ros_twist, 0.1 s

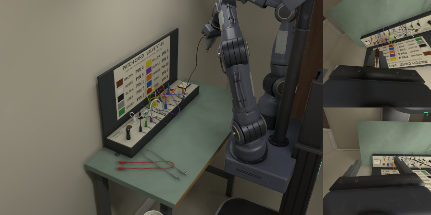R 393 -308 463, -1 0 -100, -10 100 0, 100. L 368 -58 457, 38 -20 -90, 47 88 0, 11. Base. Camera -248 1397 1110, 43 -73 -53, -86 -51 0

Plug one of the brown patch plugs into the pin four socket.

right_twist: {linear: {x: 0.000, y: 0.000, z: 0.000}, angular: {x: 0.00, y: 0.00, z: 0.00}}
right_gripper: {position: 0.100}
left_twist: {linear: {x: -0.011, y: -0.022, z: 0.159}, angular: {x: -0.20, y: -0.42, z: 0.10}}
left_gripper: {position: 0.000}
cmd_vel: {linear: {x: 0.000, y: 0.000}, angular: {z: 0.00}}
